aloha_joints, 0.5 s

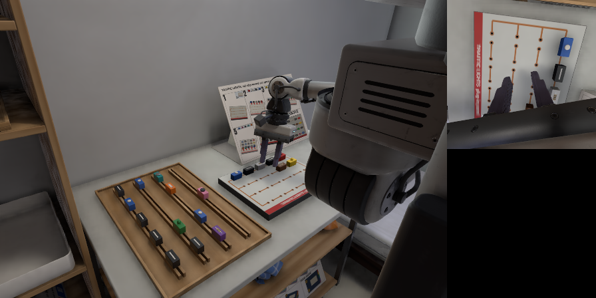R joints 92 95 -93 111 -75 85 -92, 598 -235 105, -7 19 -98, 94 35 0, 32. Torso joints 601. Base. Camera 96 345 522, 70 -56 -45, -61 -79 2
[1.609, 1.659, -1.626, 1.945, -1.308, 1.492, -1.609, 0.29, 0.601, 0.000, 0.000, 0.000]

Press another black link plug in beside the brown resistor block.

[1.537, 1.664, -1.608, 2.149, -1.310, 1.510, -1.694, 0.29, 0.601, 0.000, 0.000, 0.000]
